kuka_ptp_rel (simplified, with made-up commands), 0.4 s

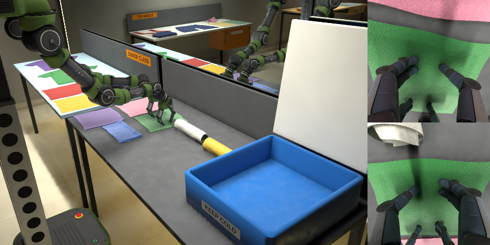R joints -14 32 54 -12 -47 -161, 705 -83 821, 0 0 -100, -100 0 0, 39, tips 0 -29 145, 12 28 147, -12 27 147. L joints -17 37 44 -16 -44 -155, 719 53 821, 0 0 -100, 100 1 0, 40, tips 0 29 145, 12 -28 147, -12 -28 146. Torso joints 668. Base. Camera -220 -1617 1644, 51 75 -42, 81 -58 -4

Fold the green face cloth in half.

R: PTP_REL {A1 0.05, A2 0.52, A3 -1.44, A4 -0.12, A5 0.85, A6 0.19}
R: GRIP(39.2)
L: PTP_REL {A1 0.03, A2 0.79, A3 -2.17, A4 -0.35, A5 1.28, A6 0.49}
L: GRIP(39.7)
